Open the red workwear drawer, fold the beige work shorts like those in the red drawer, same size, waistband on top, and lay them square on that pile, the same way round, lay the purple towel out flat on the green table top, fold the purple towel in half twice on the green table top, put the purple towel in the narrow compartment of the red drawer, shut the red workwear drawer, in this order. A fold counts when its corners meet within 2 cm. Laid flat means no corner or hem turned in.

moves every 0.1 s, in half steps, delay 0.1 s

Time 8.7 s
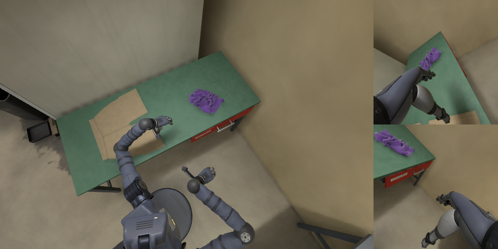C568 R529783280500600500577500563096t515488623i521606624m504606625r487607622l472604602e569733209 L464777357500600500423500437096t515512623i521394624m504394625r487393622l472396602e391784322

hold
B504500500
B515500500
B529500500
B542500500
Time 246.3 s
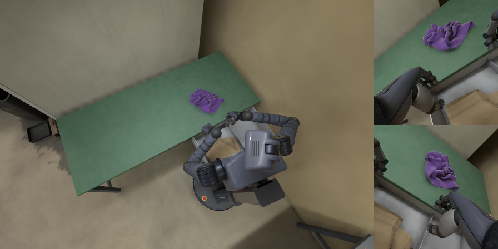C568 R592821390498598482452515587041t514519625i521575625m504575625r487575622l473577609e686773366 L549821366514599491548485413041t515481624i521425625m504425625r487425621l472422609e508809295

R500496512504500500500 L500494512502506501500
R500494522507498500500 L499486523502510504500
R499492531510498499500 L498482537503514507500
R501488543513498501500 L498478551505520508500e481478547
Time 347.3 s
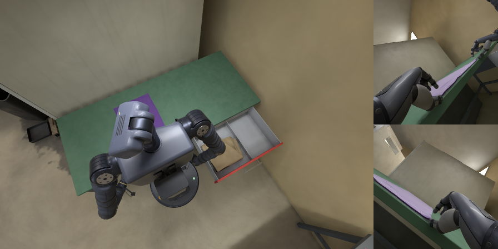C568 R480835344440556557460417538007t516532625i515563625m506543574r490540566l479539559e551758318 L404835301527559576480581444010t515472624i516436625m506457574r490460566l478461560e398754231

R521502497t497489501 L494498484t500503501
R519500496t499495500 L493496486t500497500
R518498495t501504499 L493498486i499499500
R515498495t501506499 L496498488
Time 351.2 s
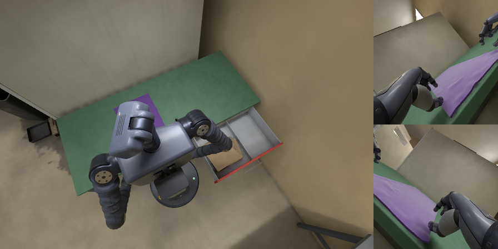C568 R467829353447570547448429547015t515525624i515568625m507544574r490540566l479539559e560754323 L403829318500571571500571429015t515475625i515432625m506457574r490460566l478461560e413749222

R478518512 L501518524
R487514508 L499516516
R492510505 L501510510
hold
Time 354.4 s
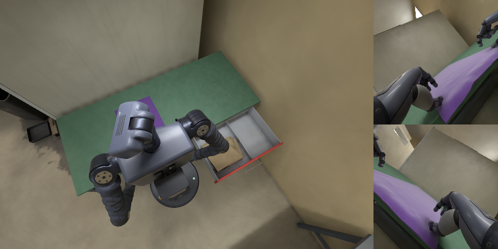C568 R468834347447570547448429547015t515526624i515568625m507544574r490540566l479539559e556756320 L408834314499571571500571429014t515473624i515432625m506457574r490460566l478461560e416751224

R504504493 L504504493t500511501
Rt501489501 L502504497
hold
Lt500511501
hold
Rt500489502 Lt501512501
R500502496 L499500497
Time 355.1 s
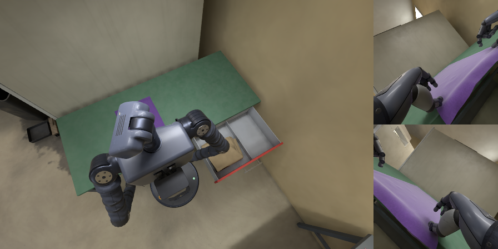C568 R468834346447570547448429547015t515525624i515568625m507544574r490540566l479539559e556756320 L408834314499571571500571429015t515474624i515432625m506457574r490460566l478461560e416751224

R503498495 L500496496e508496498
R504490493t501489501 L503490492e510492492
R508484491t501489501i500501500 L505484489t500510501i500499500
R513488484502500501500 L508488481503498499500t500507501
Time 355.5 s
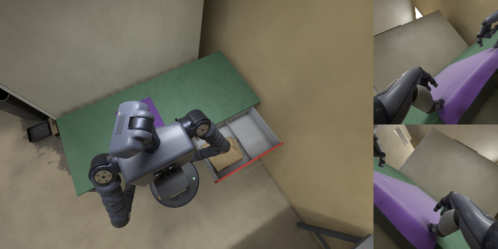C568 R469832345447571547447429547024t515517625i515569625m507544574r490540566l479539559e558754319 L409832312499571570500570429024t516483625i515431625m506457574r490460566l478461560e418749222

R517494478505502503500t500496500i500502500 L513494473507496500500t499503501i500498500
R518498471504502505500t500500499 L515500469507496500500t500497500
R518500469504502505500t500503499 L515500469507496500500t500494499i500498500
R518502471504502505500t499507499 L515502469t500493499
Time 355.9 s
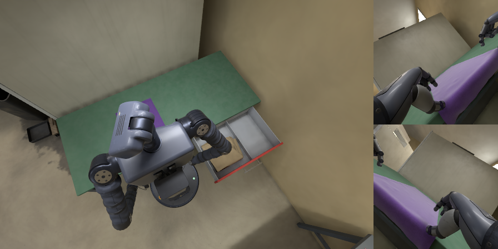C568 R473831340446568550450427546026t516516625i515570626m507544574r490540566l479539559e559754317 L411831306497568574502574432025t515483625i515429625m506457574r490460566l478461560e421748220

R518502471504502505500t499505500i499502500 L515502469504498500500t500497499i500498500
R517502473506504506500 L514504471509496501500
R517504473507504507500t500500499i500503500 L514508475512494500500t500502500i500497500
R513514480507504507500t500499500 L510518480512494500500
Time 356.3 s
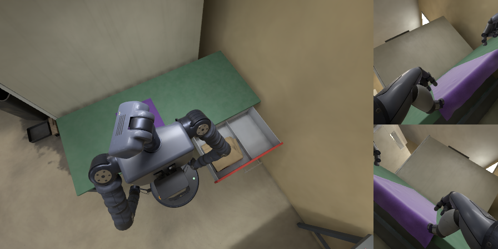C568 R477831334444563554454422544023t515520625i515573626m507544574r490540566l479539559e557755314 L414832300495563577504577437023t515480624i515427625m506457574r490460566l478461560e424748221

R510526488507504507500t500498500i500503500 L505528484512494500500t500503500i500497500
R504530493509504508500 L501534491511494502500
R502530497507504507500t500499500 L501534498509494501500t500503500i500497500
R497528505t500499500 L498532506
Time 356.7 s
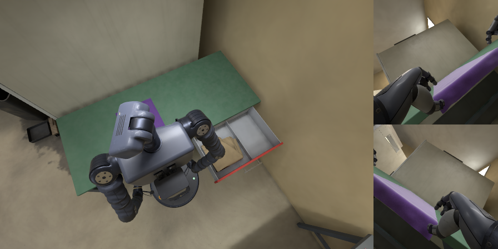C568 R478837332442557559460418540026t515519625i515575626m506543574r490540566l479539559e546760312 L415838298491557582506582444028t515483624i515424625m506457574r490460566l478461560e424755231

R491524513 L495526516503500499500
R489518521500500500500 L490518522
R485510526 L488510526
R487502527 L489504524
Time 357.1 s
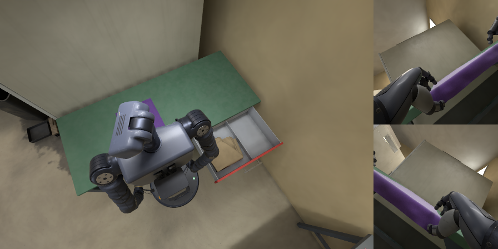C568 R476841336442556559461417540026t515518625i515575626m506543574r490540566l479539559e540762313 L413842302491556583506583445029t515484624i515422625m506457574r490460566l478461560e421760239

R488498523 L490498522
R493500515 L493498515
R496500509 L496500507
hold
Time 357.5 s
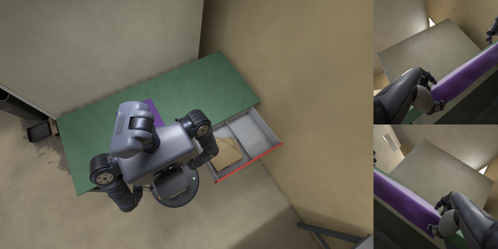C568 R474840340442556559461417540026t515518625i515575626m506543574r490540566l479539559e541762315 L412842305491556582506583445029t515484624i515422625m506457574r490460566l478461560e421760239

hold
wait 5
L501498498
R502498497t500498500i500502500 L502498497t500502500i500498500
R504498491 L503498492
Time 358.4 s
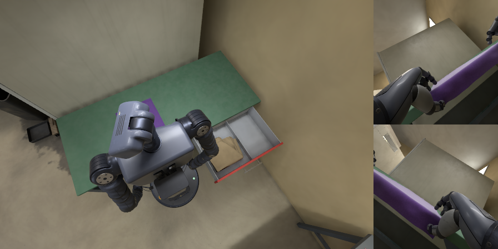C568 R474840340442556559461417540026t515518625i515576626m506543574r490540566l479539559e541762315 L412842305491556582506583445030t515484624i515422625m506457574r490460566l478461560e421760239

R508498488t500497500i500503500 L505498489t500503500i500497500
R508500488t500495500i500505500 L506500487t500504500i500496500
R507502490t500497500i500503500 L505502489
R503506492t500494500i500506500 L503504495t500505500i500495500
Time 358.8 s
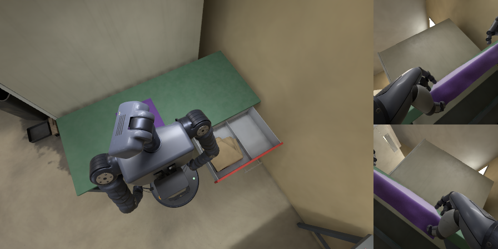C568 R476840337442556559461417540033t514514625i515580626m506543574r490540566l479539559e541762314 L413842303491556582506583445036t515488624i515418625m506457574r490460566l478461560e421759238

R500510496t500497500i500503500 L501508498
R501514498t501493500i500506500 L501510498t500505500i500496500
R501514498t501496500i500503500 L500510500i500497500
R500510500t500496500i500504500 L502508501
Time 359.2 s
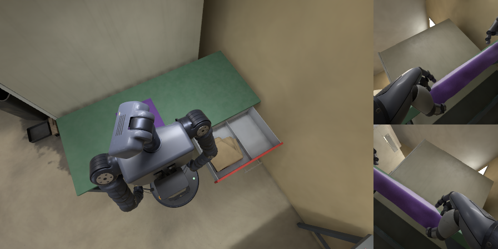C568 R476843336442556559461417540042t515508625i515586626m506543574r490540566l479539559e537763314 L413843302491556582506583445043t515493625i515413625m506457574r490460566l478461560e421761241

R500506500t500498500
R500504500 L500502500t500501500i500499500
hold
hold
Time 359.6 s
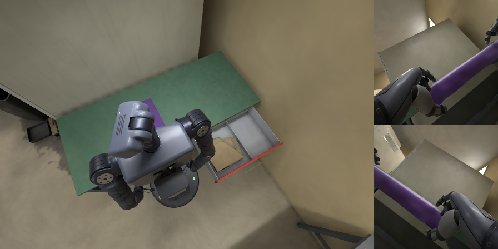C568 R476844336442556559461417540046t515505625i515588626m506543574r490540566l479539559e535764314 L413844302491556583506583445046t515495625i515412625m506457574r490460566l478461560e420761242

L500500500
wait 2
R501498498500502500500 L501498498500498500500
R503494495500504500500 L503494495498496499500
R504490493498506499500 L505490492497492501500
